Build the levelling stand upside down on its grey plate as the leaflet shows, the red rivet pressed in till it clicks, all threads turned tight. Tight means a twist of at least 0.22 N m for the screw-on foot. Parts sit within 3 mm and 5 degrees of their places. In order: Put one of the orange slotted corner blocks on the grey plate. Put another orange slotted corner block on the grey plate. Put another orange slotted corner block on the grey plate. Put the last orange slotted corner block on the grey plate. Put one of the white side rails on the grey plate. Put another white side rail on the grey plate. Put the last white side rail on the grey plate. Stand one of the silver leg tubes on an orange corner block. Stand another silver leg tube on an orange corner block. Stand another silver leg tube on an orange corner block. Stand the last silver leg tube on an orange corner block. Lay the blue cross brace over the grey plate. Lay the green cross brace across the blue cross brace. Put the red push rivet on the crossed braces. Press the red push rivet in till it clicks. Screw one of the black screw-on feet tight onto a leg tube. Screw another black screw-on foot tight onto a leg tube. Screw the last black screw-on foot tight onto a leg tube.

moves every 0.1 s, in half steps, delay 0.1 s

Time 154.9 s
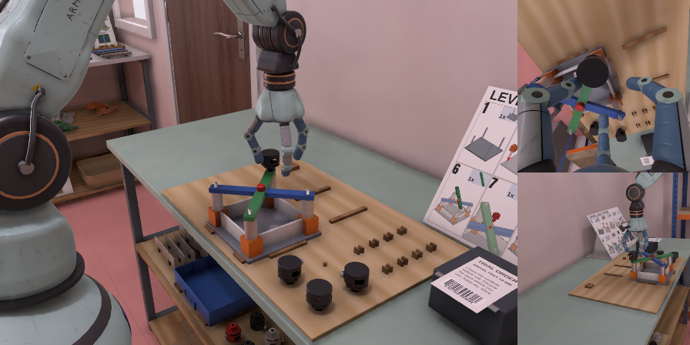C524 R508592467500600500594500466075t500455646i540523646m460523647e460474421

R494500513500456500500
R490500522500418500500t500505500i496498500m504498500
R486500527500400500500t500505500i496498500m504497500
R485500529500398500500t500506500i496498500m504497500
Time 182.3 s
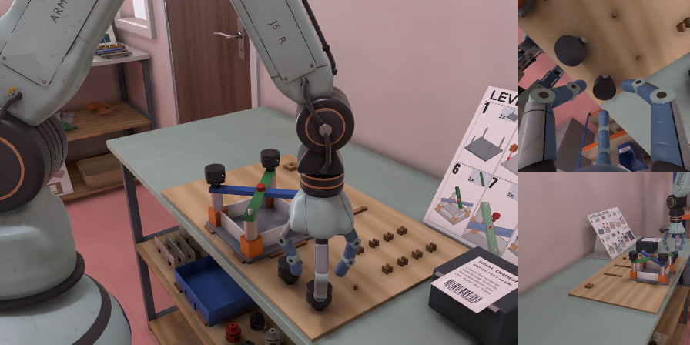C524 R520609396500600500582500443059t500463647i533519647m467519647e473474397

R502518501
R502522501501502498500t500506500i495498500m504497500
R500522500t500506500i495497500m504498500
R498516499500500500500t500506500i495497500m504498500
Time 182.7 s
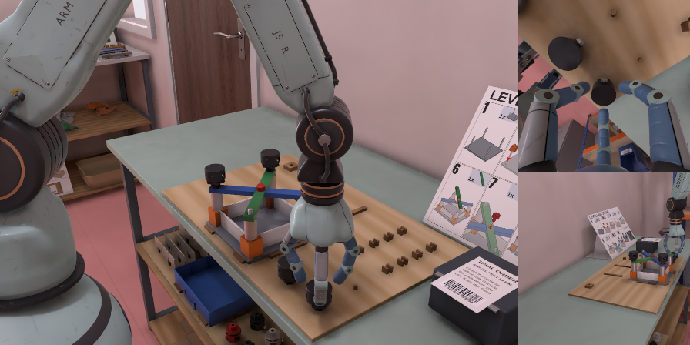C524 R520614396501600500581500442047t500470647i528516647m472516647e476476398

R500512500t500506500m504498500
Rt500506500i495497500m504498500
R500502500t500506500i495497500m504498500
Rt500501500m504497500
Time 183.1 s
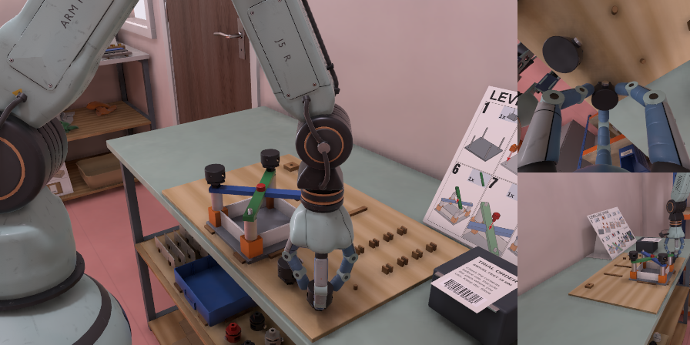C524 R520615396500600500581500442038t500475647i524514647m475514647e478477398

Rt500503498i496498498m504498498
Rt500506497i492495496m507495497
R500500500t500511496i489493495m511494495
R500498500t500510496
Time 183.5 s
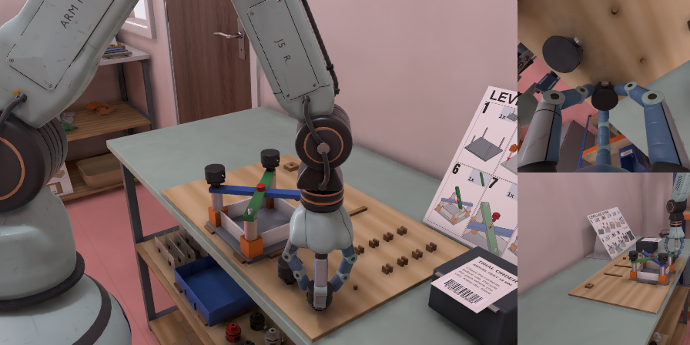C524 R520615396500600500581500442035t500476647i522513647m476513646e478477398

R500494500
R500480500500498500500
R496462505500492500500i489494495
R483444525500470500500
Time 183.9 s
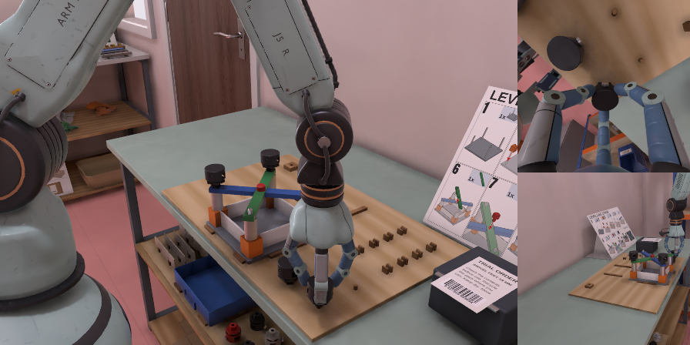C524 R520611396500600500583500444034t500477646i522513646m477514646e474474398

R465434546500448500500
R453436565500438500500
R445446574500436500500
R444450578499436502500
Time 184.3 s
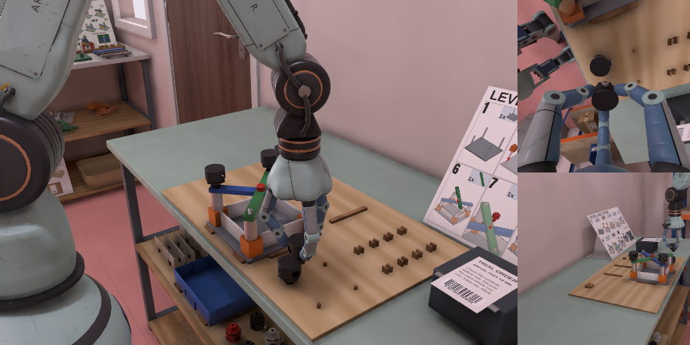C524 R510597409501600500599499485034t500477646i522513646m477514646e457466400

R441450579500436503500
R440452583502434501500
R443460577502438501500
R458486558500450503500
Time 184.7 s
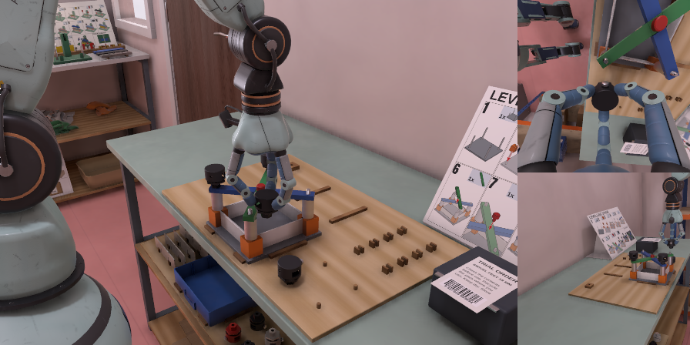C524 R497587426501600500594499533034t500477646i522513646m477514646e443461400

R474512538500464503500
R489514520502480501500
hold
R498500499
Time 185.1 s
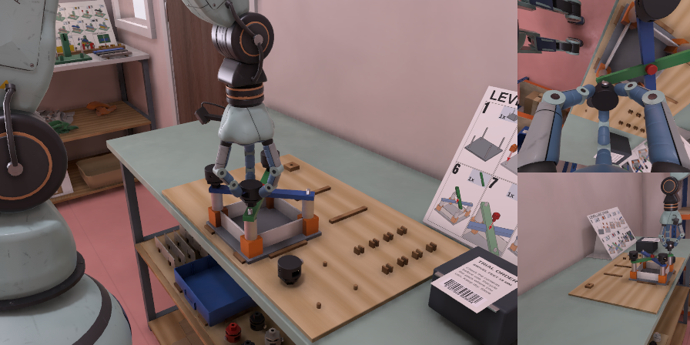C524 R493588432501600500587499549034t500477646i522513646m477514646e443461401

hold
hold
hold
R497502500
hold
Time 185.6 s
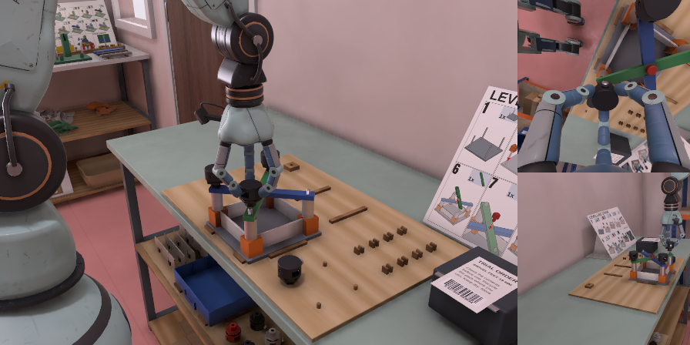C524 R493588431500600500587499549034t500477646i522513646m477514646e443461401

R497504500
R499508502
R500510500
R500510500500504500500
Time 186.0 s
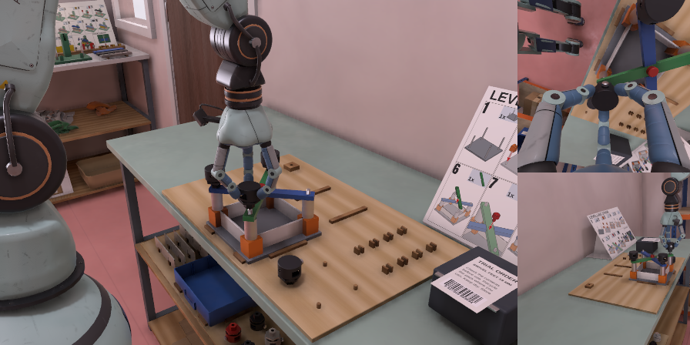C524 R492590432500600500587499549034t500477646i522513646m477514646e444462402

R500506500500528500500
R499502502500556500500
R499502502500578500500
R500500503502592501500
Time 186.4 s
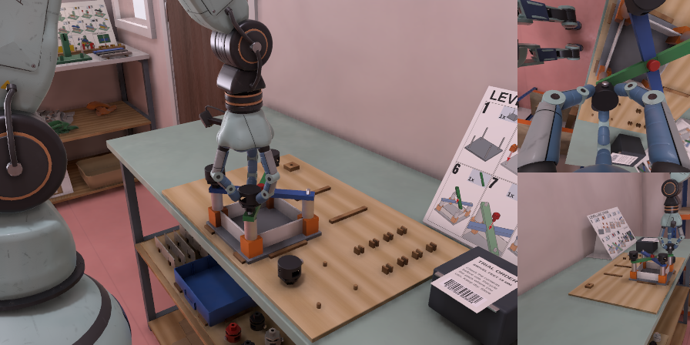C524 R492591432501600500598499521034t500477646i522513646m476514646e445462403

R500500503502594501500
R502500501500598500500
R502500501500600500500
R500500503500598500500
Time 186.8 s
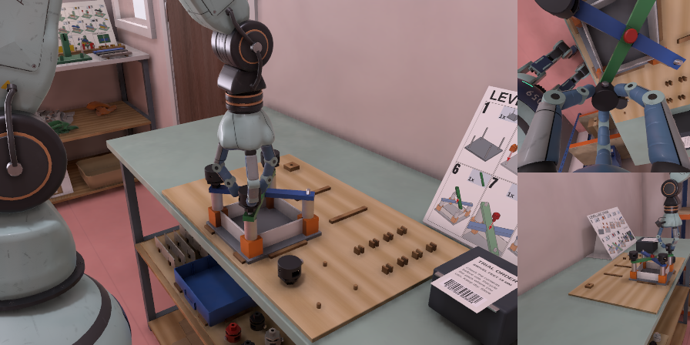C524 R493591432500600500587500450034t500477646i522513646m476514646e445462403

R502500501500596500500
R502500501500590500500
R502500501500558500500
Rt500508497m511493495
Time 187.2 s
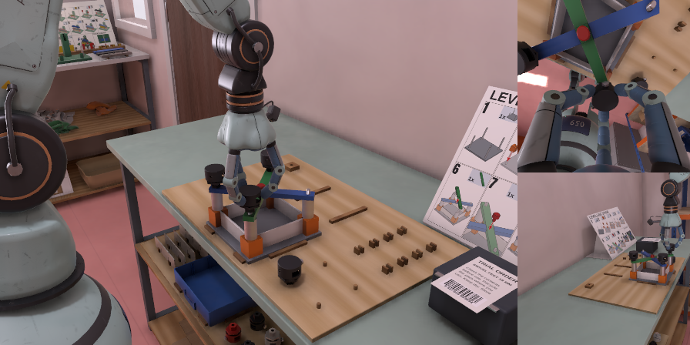C524 R493591432500600500541500409034t500477646i522513646m476514646e445462403

hold
hold
R501500498t500506498i492496497m508495497
R504498495t500502499i497499499m503498499
R515498484t500499500i501501500m499501500
